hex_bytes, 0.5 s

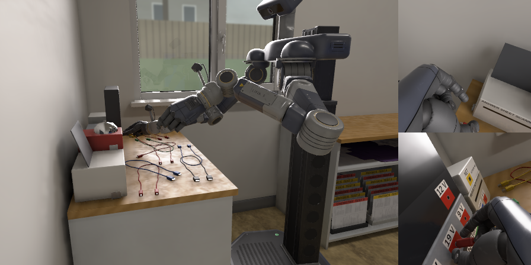R -365 314 1305, -91 39 -11, -17 -11 98, 9, tips 15 31 124, 15 65 125, 6 44 71, -10 40 64, -22 39 59. L -108 179 845, -61 69 40, 55 1 83, 18, tips 15 -24 124, 16 -70 125, 6 -43 75, -10 -40 66, -22 -39 60. Base. Camera 1175, 0 23 97, 100 0 0

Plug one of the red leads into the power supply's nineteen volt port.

77984D7A6A467985D8E5F7E08117FD8047EF7FF8027FF82B8017FE82C8008008008008047FC800800800CF0800800800800800800800800800800800800800800800800800800
